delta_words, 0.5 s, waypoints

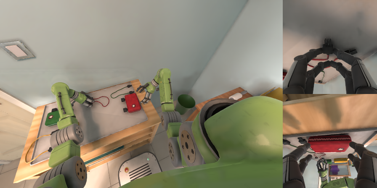R -2 616 455, -62 76 -19, 29 0 -96, 103, tips 18 -59 147, 18 60 147, -18 59 146, -18 -59 146. L -418 663 435, 27 93 26, -71 0 70, 21, tips 19 13 146, 18 -24 147, -18 -4 143, -18 6 143. Base. Head -22 52. Camera 701, 0 79 62, 100 0 0

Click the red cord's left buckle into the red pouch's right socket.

R right 1 up 1 near 1 tipaway 0 open 1t499500500i500500500m500500500r500500500 L right 27 up 19 near 9 ccw 20 close 15t499484493i500529489m500513493r500486493 B500500500
